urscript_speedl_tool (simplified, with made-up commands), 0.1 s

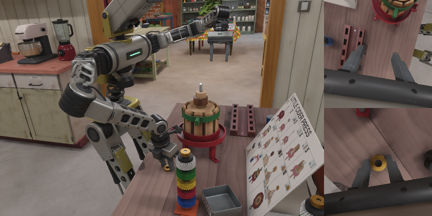R -15 619 817, 14 98 15, 75 0 -66, 32. L 246 286 1157, -11 93 -36, -96 0 29, 58. Base. Camera 1394, -2 41 91, 100 6 0

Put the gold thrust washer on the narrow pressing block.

right: speedl(in_tool([0.005, -0.001, -0.012, 0.00, 0.00, 0.00]), a=5)
right: rq_move(194)
left: speedl(in_tool([0.000, 0.000, 0.000, 0.00, 0.00, 0.00]), a=5)
left: rq_move(122)
set_base([0.000, 0.000, 0.00])
